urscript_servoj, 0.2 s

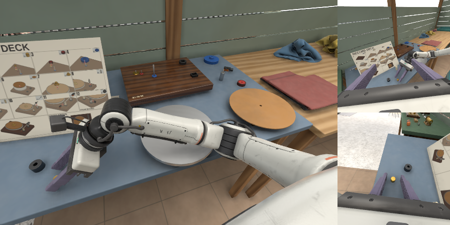R joints 50 14 -59 102 -118 65 -11, 438 151 27, 13 74 -66, 99 -17 0, 48. L joints 27 56 49 132 -65 98 9, 328 280 348, 65 -67 -35, -71 -70 3, 128. Torso joints 277. Base. Head -26 44. Camera 144 -37 431, 65 -32 -69, -44 -90 0
servoj([0.8675, 0.2393, -1.0238, 1.7739, -2.0615, 1.1278, -0.1979]) # right
rq_move(159) # right
servoj([0.4774, 0.9708, 0.8495, 2.2966, -1.1362, 1.7190, 0.1583]) # left
rq_move(0) # left
set_torso([0.277])
set_base([0.000, 0.000, 0.0000])
set_head([-0.4601, 0.7612])

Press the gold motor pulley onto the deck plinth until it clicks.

servoj([0.8616, 0.2352, -1.0294, 1.7653, -2.0698, 1.1184, -0.2019]) # right
